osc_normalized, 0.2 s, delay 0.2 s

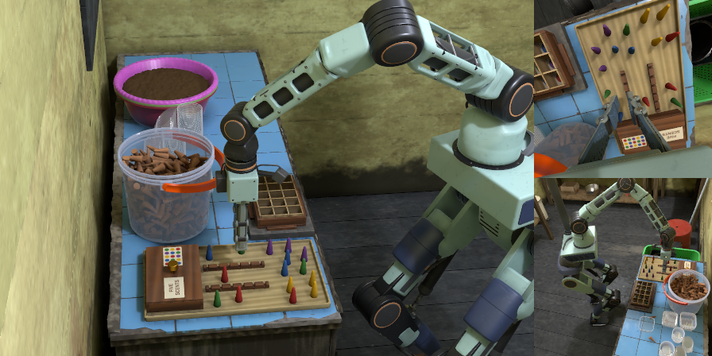R 529 -178 79, 0 0 -100, 37 93 0, 20. Base. Camera 1174 1014 1109, -43 -72 -54, -87 49 3

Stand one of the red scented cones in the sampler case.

[0.100, 0.061, -0.002, 0.000, 0.000, 0.000, 0.71, 0.000, 0.000, 0.000]
